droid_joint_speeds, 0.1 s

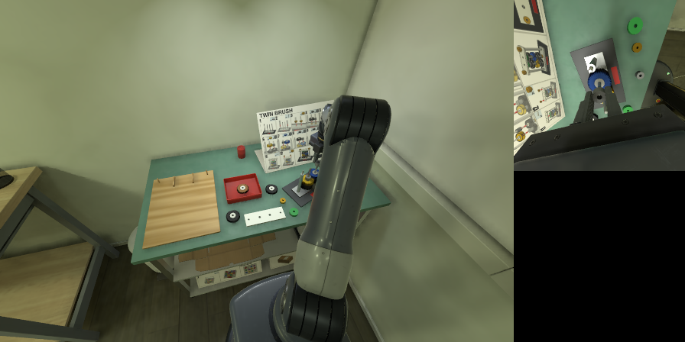R joints 32 46 65 0 69 39, 523 -288 975, 0 0 -100, -94 -33 0, 23. Torso joints 516. Base. Head -16 46. Camera 19 130 1543, 67 -19 -72, -28 -96 0

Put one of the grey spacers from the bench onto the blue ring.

[0.00, 0.09, 0.07, 0.00, -0.17, 0.00, 0.86, 0.000, 0.000, 0.000, 0.00, 0.00, 0.00]
